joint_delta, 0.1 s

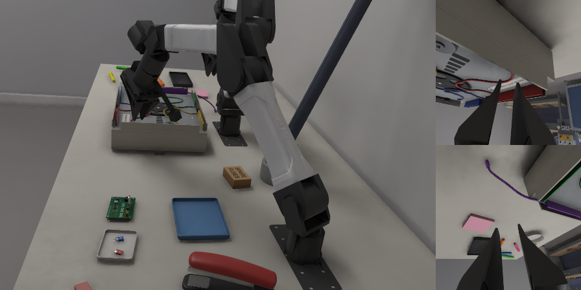R joints -89 -30 124 63 74 -30, 91 -495 138, 29 -37 -88, 82 58 3, 26. L joints 60 44 55 46 89 -2, 342 -182 90, 28 -50 -82, 88 47 1, 20. Camera 403 918 489, -23 -89 -39, -97 20 10

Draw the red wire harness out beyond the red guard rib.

R500500500500500500499 L498509512475497500501
